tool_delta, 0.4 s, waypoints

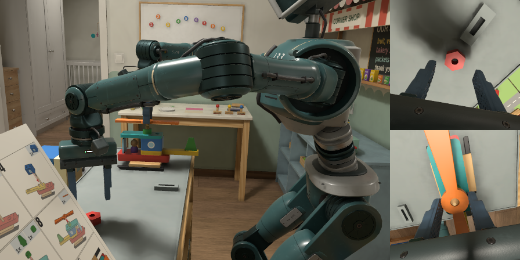R -142 225 1039, -2 100 1, 3 -1 100, 39. L -213 318 669, 1 100 1, -94 1 -33, 57. Base. Camera 391, 1 24 97, 100 -3 0

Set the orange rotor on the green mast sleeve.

R499500520500500500461 L500500500
